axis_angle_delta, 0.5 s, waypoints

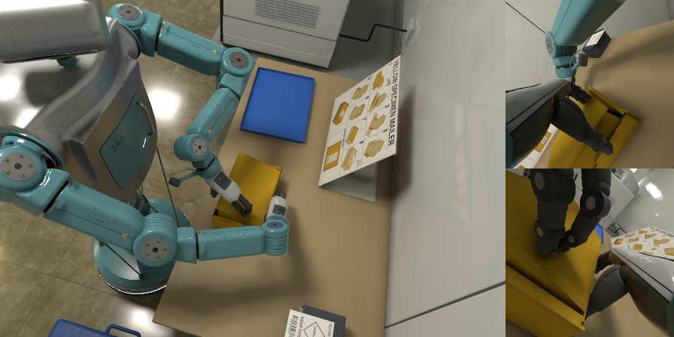R 554 0 876, -6 19 -98, 7 98 18, 88, tips 15 -5 125, 21 98 125, 4 99 125. L 426 -36 949, 7 10 -99, -95 31 -4, 93, tips 15 7 124, 21 -99 126, 4 -101 125. Base. Camera 546 -470 1843, -8 54 -84, 96 26 7

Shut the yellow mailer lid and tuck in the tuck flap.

right position: -0.1 0.0 0.1; thumb: 0.0 0.0 0.0; index: 0.0 0.0 0.0; middle: 0.0 0.0 0.0
left position: -0.4 -0.1 -1.0; rotation: 0.18 0.96 0.20 5.0; gripper: 9.2; thumb: 0.0 0.0 0.1; index: 0.0 0.0 0.1; middle: -0.1 0.1 0.0
base: 0.0 0.0 0.0
